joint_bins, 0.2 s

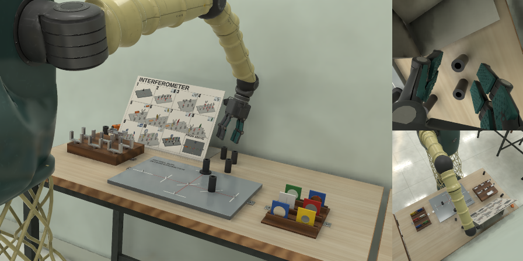R joints 106 17 -2 57 6 -61 -57, 891 -429 85, -16 20 -97, 58 -77 -26, 55. Torso joints 820. Base. Camera -799 -733 590, 93 24 -28, 27 -96 9

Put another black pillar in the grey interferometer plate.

123 128 129 126 128 131 128 125 128 128 128 128
